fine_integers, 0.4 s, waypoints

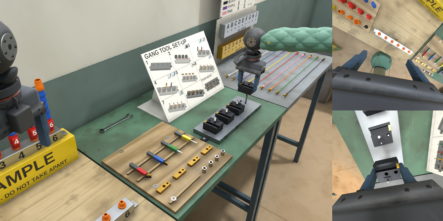R 476 -911 971, -1 0 -100, 95 -30 -1, 60. L 744 6 1207, 0 0 -100, 0 -100 0, 110. Camera 350 268 1559, 33 -78 -53, -92 -40 0
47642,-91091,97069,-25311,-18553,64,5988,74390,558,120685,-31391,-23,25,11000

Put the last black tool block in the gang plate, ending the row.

47700,-91132,96455,-25265,-18630,12,5088,74345,565,120725,-31403,-26,3,11000
